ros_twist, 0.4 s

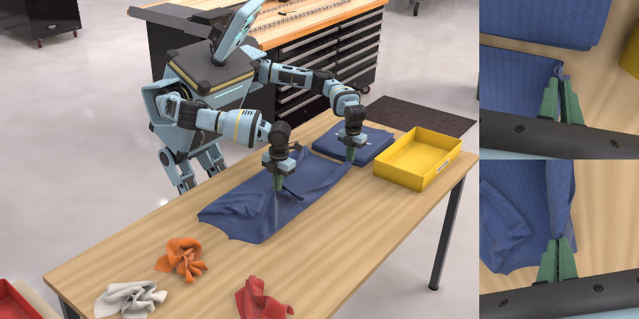R 631 -249 177, -2 -1 -100, 100 0 -2, 3. L 621 256 65, 0 0 -100, 100 0 0, 6. Base. Camera 1529 -1376 1138, -60 62 -51, 73 68 -2

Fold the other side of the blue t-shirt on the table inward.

right_twist: {linear: {x: -0.065, y: 0.000, z: -0.025}, angular: {x: 0.01, y: -0.12, z: 0.00}}
right_gripper: {position: 0.005}
left_twist: {linear: {x: -0.018, y: 0.001, z: -0.006}, angular: {x: 0.01, y: -0.12, z: 0.00}}
left_gripper: {position: 0.008}
cmd_vel: {linear: {x: 0.000, y: 0.000}, angular: {z: 0.000}}
